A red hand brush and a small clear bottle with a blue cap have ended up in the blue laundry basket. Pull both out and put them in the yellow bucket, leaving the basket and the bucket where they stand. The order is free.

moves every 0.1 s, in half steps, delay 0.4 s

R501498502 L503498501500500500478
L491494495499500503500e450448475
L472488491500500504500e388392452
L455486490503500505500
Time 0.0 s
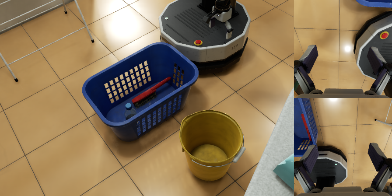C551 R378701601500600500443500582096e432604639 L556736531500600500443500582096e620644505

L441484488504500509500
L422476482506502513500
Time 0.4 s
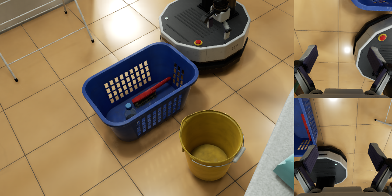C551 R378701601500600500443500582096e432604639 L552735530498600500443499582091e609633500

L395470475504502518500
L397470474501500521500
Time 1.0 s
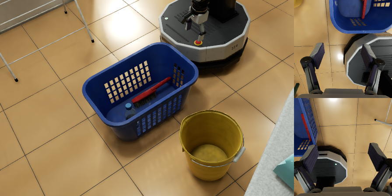C551 R378701601500600500443500582096e432603639 L523727522484599505445487582074e564604501

L406468470494502505500
L404468466491500504500
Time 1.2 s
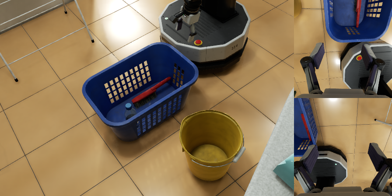C551 R378701601500600500443500582096e432603639 L512724520478597504446484583074e553599505

L405468464490498503500
L402466463487498502500
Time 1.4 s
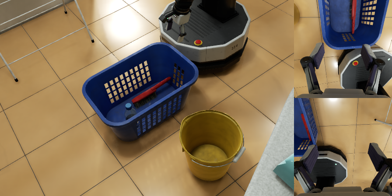C551 R378701601500600500443500582096e432603639 L501721517475597505447482583074e542595511

L402466463486498502500
L399466466485498505500
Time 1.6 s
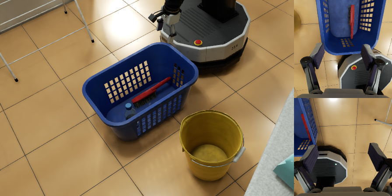C551 R378701601500600500443500582096e432603639 L490719514474597502448484584074e533592518

L400468472486498507500
L403468478488498508500
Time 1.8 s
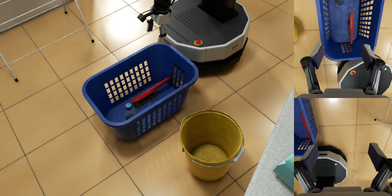C551 R378701601500600500443500582096e432603639 L480716511474597498447487584074e524591524

L412472482487498506500
L428476484487498504500
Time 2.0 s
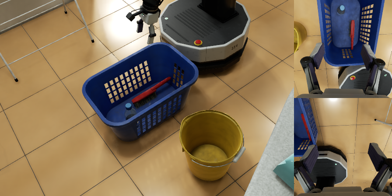C551 R377701601500600500443500582096e432603639 L469713507474596493447492584074e517591531

L450482488490498503500
L476488492495498503500
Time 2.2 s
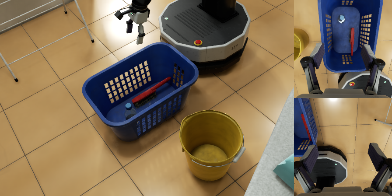C551 R377701601500600500443500582096e432603639 L458710505472595488446495584074e512592536

hold
hold
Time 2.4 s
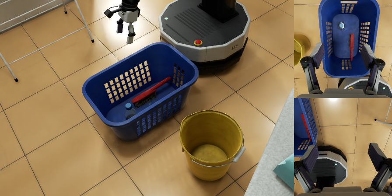C551 R377701601500600500443500582096e432603639 L451708503472595485446497584074e507594540

L501498502
R501500502 L501500502
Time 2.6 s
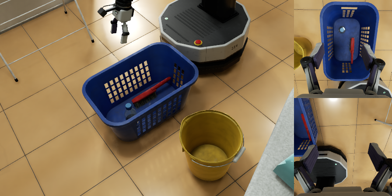C551 R377701601500600500443500582096e432603639 L444706502472594481445500583074e504596542

R501504502 L501504502
R503510501e496520497 L502510499e498518496
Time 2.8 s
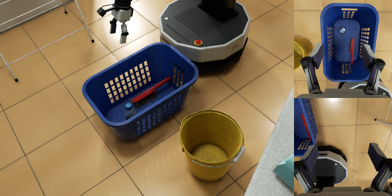C551 R378701601500600500443500582096e432603639 L444706502471594480445500583074e504596543

R503518501e497530499 L502516499e499526498
R502524499e497536499 L502524499e499534498
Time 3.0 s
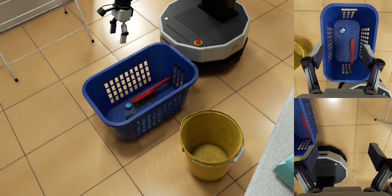C551 R377701601500600500443500582096e432603639 L444706502471594480445500583074e504596543

R500530500e497540499 L501530502e497538499
R501536502e496546497 L501536502e496544497
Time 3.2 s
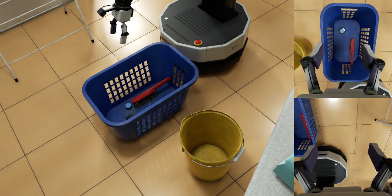C551 R377702601500600500443500582096e432603639 L444707502471594480445500583074e504596543

R501544502e496550497 L501544502e496550497
R503548501e495554498 L500548500e496554495
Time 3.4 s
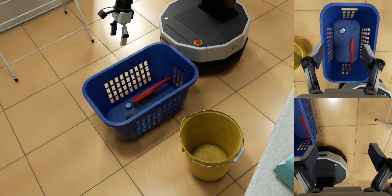C551 R378705601500600500443500582096e432606639 L444709502471594480445500583074e504598542

R503546501e496552497 L500546500e496552495
R501538502e497548499 L503538501e498546496
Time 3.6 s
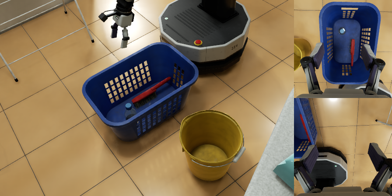C551 R377708601500600500443500582096e432609639 L444713502471594480445500583074e504602543

R501536502e497548499 L503536501e498546496
R503538501e497550499 L501538502e498548496
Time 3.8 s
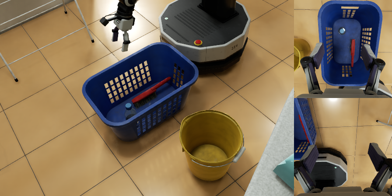C551 R377714601500600500443500582096e432614639 L444718502471594480445500583074e504607542

R502540499e496550497 L500540500e496548497
R500536500e496546497 L500536500e496544497
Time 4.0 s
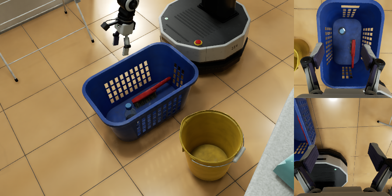C551 R378719601500600500443500582096e432619639 L444724502471594480445500583074e503612542

R501534502e497544499 L503534501e498542496
R503534501e497544499 L503534501e499544498
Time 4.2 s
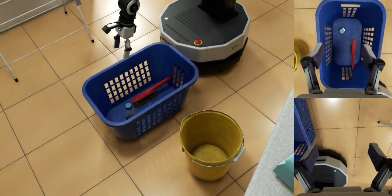C551 R378723601500600500443500582096e432623639 L444728502471594480445500583074e504616542

R503538501e497548499 L501538502e497548499
R500542500e496550497 L501542502e496550497
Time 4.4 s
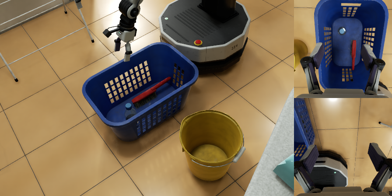C551 R377728601500600500443500582096e432628639 L444732502471594480445500583074e503621542

R501538502e497548499 L501538502e498546496
R501538502e497546499 L502538499e498546496
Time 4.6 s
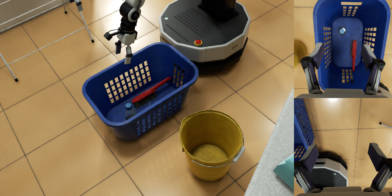C551 R377732601500600500443500582096e431632639 L444736502471594480445500583074e503625542

R503536501e497548499 L502538499e498546496
R502538499e497548499 L500538500e497546499
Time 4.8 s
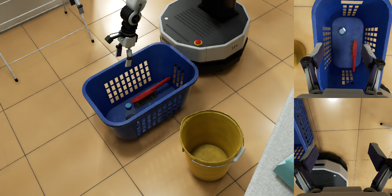C551 R378736601500600500443500582096e432636639 L444741502471594480445500583074e504629542

R500536500e497548499 L501536502e497546499
R501540502e497548499 L501538502e497546499
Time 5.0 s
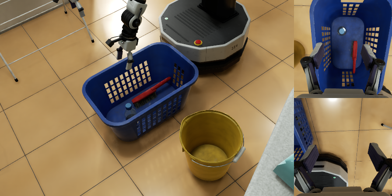C551 R377741601500600500443500582096e431641639 L444745502471594480445500583074e503634542

R501540502e497548499 L501540502e496548497
R502538499e497548499 L500538500e498546496
